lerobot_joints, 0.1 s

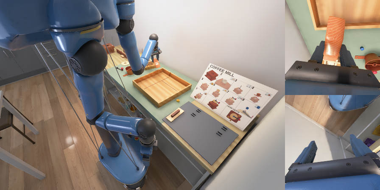R joints 20 -23 136 0 -114 -20, 269 -283 101, 0 0 -100, 0 100 0, 94. L joints 69 11 114 0 -115 50, 236 612 164, 7 17 -98, -87 -46 -14, 44. Torso joints 736. Base. Camera 313 -565 753, -14 73 -67, 99 15 -4
{"right_j1.pos": 19.6, "right_j2.pos": -22.7, "right_j3.pos": 136.3, "right_j4.pos": 0.1, "right_j5.pos": -113.6, "right_j6.pos": -19.6, "right_grip.pos": 100, "left_j1.pos": 68.6, "left_j2.pos": 10.8, "left_j3.pos": 114.4, "left_j4.pos": 0.2, "left_j5.pos": -114.8, "left_j6.pos": 49.9, "left_grip.pos": 46, "t1.pos": 735.5, "forward.pos": 0.0, "left.pos": 0.0, "turn_left.pos": 0.0}

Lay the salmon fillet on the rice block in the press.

{"right_j1.pos": 19.6, "right_j2.pos": -22.7, "right_j3.pos": 136.3, "right_j4.pos": 0.0, "right_j5.pos": -113.6, "right_j6.pos": -19.6, "right_grip.pos": 100, "left_j1.pos": 73.9, "left_j2.pos": 17.1, "left_j3.pos": 105.7, "left_j4.pos": 0.3, "left_j5.pos": -114.5, "left_j6.pos": 45.4, "left_grip.pos": 44, "t1.pos": 735.6, "forward.pos": 0.0, "left.pos": -0.1, "turn_left.pos": 0.0}
